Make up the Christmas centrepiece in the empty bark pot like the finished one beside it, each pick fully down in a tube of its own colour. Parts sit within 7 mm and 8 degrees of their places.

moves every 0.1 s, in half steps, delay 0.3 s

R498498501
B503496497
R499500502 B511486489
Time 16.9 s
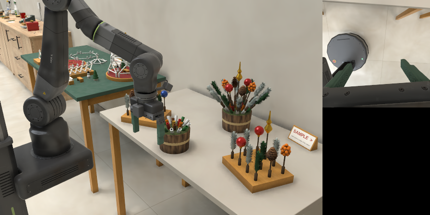C523 R486626487500600500568500427110e420515527

B520474479
B527464471
B530459467
B529461468
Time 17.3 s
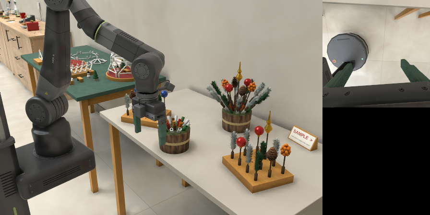C523 R489625484500600500567500425110e423515526

B524468474
B516479482
B507491492
hold
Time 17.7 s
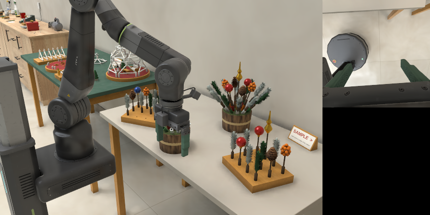C523 R507626468500600500559501419110e443516517

hold
hold
hold
hold
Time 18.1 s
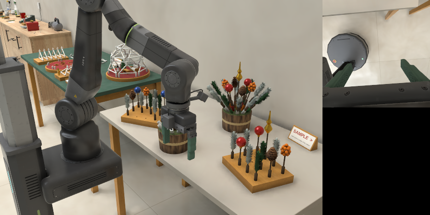C523 R509626465500600500557500418110e450515514

hold
hold
R513478509500498500460
R532460518501496498460
R557464531501494498460
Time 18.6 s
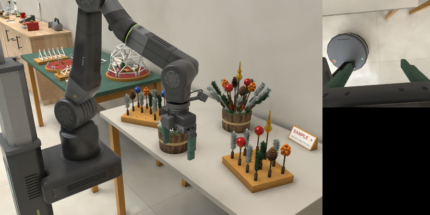C523 R509626465500600500557500418110e450516514

R581478541503490497500
R592492546503488497460
R595502548503488497468
R593508550505488494500
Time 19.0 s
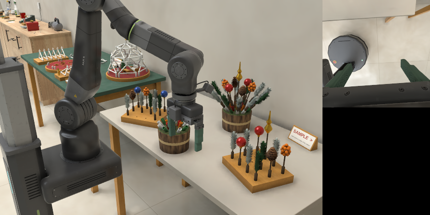C523 R517620469501600501559500420105e451515515

R593512550505488494500
R593514548505486494500
R592518546505486494500
R592520546505486494500
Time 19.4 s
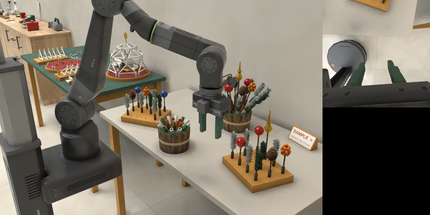C523 R538620479503600504567501425051e463520516

R590522547505486494500
R590524547505488494500
R590526545505488494500
R588530545505488494500
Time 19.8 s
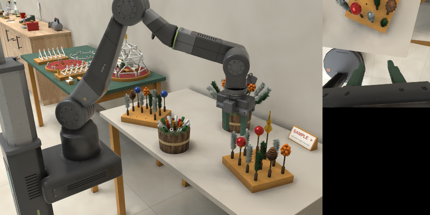C523 R559624489505600508574501433051e477528518

R586534544505488494500
R579540542503490495500
R571546536503492495500
R546544524503494497500
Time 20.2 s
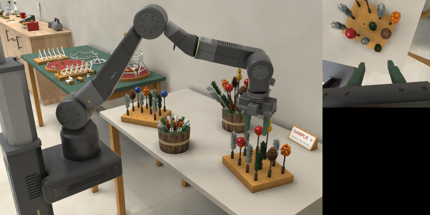C523 R582631501508599512581501442051e496543521

R522536512501496498500
R507516504
hold
hold
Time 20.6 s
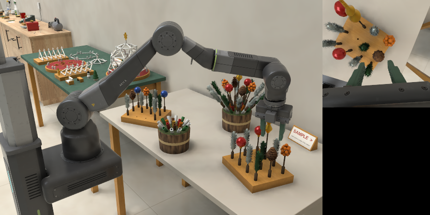C523 R595641507508599514584501446051e505553522

R496498501
R496504501
R498534499
R499566498
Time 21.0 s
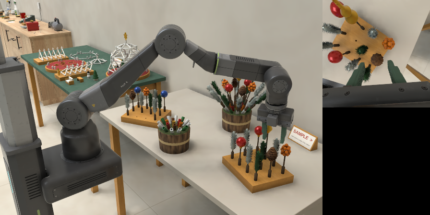C523 R596643508509599515585500447051e506555523

R499572498
R498556499500500500484
R496534501
R498516501
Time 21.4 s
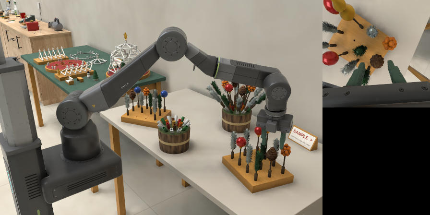C523 R597651508509599515585500447051e508558522

hold
hold
hold
hold
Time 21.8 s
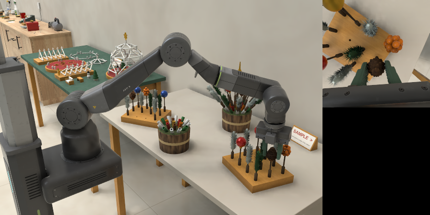C523 R597660508509599515585500447037e510562522

R496472501
R496440501
R494410502502502499500
R492396500504506501500
R487392504504510501500
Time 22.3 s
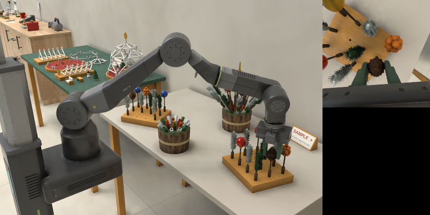C523 R597658508509599515585501447037e510561522

R478394510504510501500
R466398520507510502500
R453404526507512502500
R441416534507512502500
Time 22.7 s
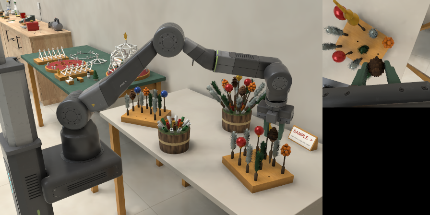C523 R595634508509598517582502442037e501549522

R431428543507512504500
R421442550507514504500
R415456553507514502500
R410470555509514502500
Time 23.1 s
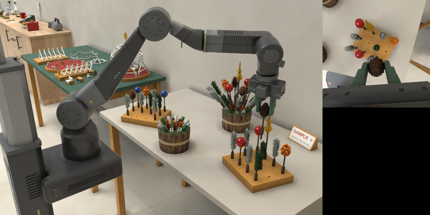C523 R584614515510597521576507436037e488535525

R408482558509514504500
R408492558507514504500
R408500558507514504500
R406506558509512504500
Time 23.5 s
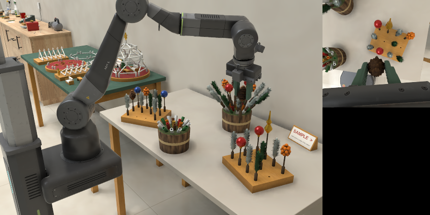C523 R568606525510596525569511429037e473525528

R408510558507512502500
R411516559507512502500
R411520559507512504500
R413526558507512504500
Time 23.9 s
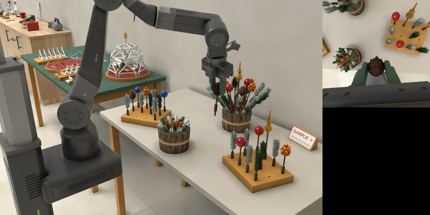C523 R545607540511595531560518422037e450514532

R415532560507510502500
R422538556505508503500
R431542551505508503500
R453542539504506501500
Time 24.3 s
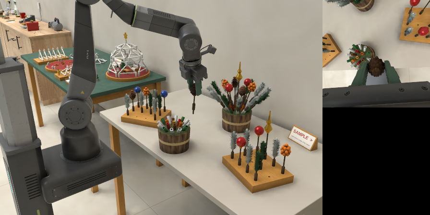C523 R528611551512593534553523418037e439511533

R474534524502504501500
R491520511
hold
hold
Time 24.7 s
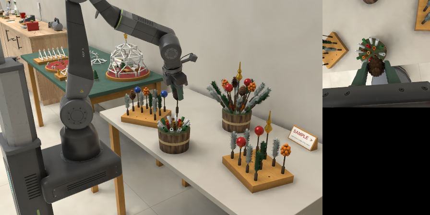C523 R513620562514592536548526416037e431510534

hold
hold
hold
R498498501
hold
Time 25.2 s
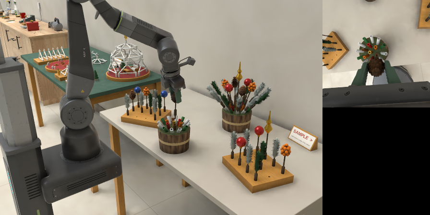C523 R512623563513592537547527416037e432510534

hold
R498500501
hold
R498504501
R498526507
R498548513
R499548513
R499536511
R496532509
